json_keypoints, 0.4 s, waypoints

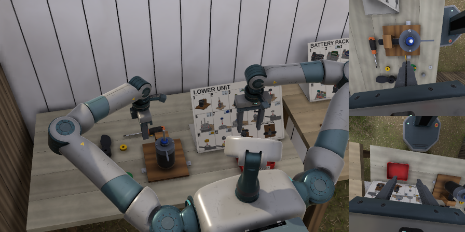R 455 -196 1108, 0 0 -100, 10 100 0, 66. L 586 201 1054, 0 0 -100, -100 -2 0, 2. Camera -557 356 2287, 69 -17 -70, -27 -96 -3
{"right": {"points": [455.1, -195.5, 1227.5, 451.2, -238.3, 1107.5, 459.6, -152.7, 1107.5]}, "left": {"points": [586.2, 200.8, 1174.1, 575.6, 200.3, 1054.1, 597.4, 200.8, 1054.1]}}

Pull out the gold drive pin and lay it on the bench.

{"right": {"points": [455.5, -194.9, 1227.4, 451.6, -237.8, 1107.4, 459.9, -152.2, 1107.4]}, "left": {"points": [652.5, 277.4, 1042.6, 642.7, 277.7, 922.6, 662.7, 278.1, 922.6]}}
